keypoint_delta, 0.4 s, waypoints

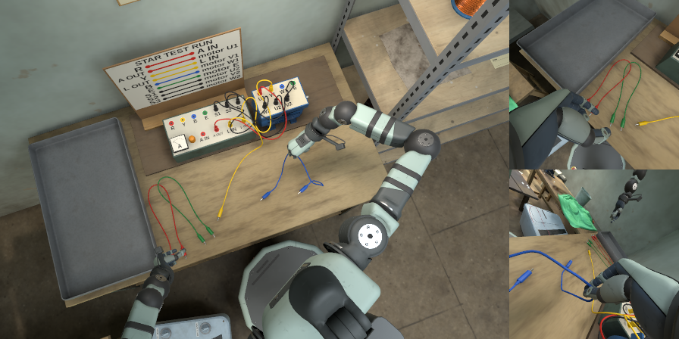R 134 1298 365, -9 99 -7, -85 -12 -52, 0, tips 11 36 105, 15 42 105, 6 38 53, -8 36 47. L -239 1256 47, 56 65 51, 76 -65 0, 17, tips 13 -19 104, 13 -60 105, 5 -37 62, -8 -34 56. Base. Camera 2268, 0 97 24, 100 0 0

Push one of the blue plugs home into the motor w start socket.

R550596596518499525516504528t503517493i502484493m500500500r500499501 L500500500503497501496503501t500500500i500500500m500500500r500500500
